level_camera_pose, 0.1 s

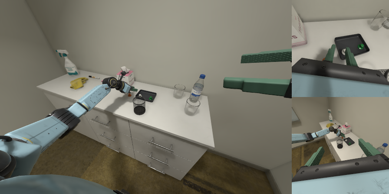R 207 83 203, -61 31 72, 71 -18 68, 110. L -89 417 630, 61 57 55, 66 1 -75, 32. Camera 495, 0 62 79, 100 0 0
R552521301439531572571482568110 L478604407561557555566501425032

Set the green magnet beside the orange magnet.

L483604405568558545554502416032
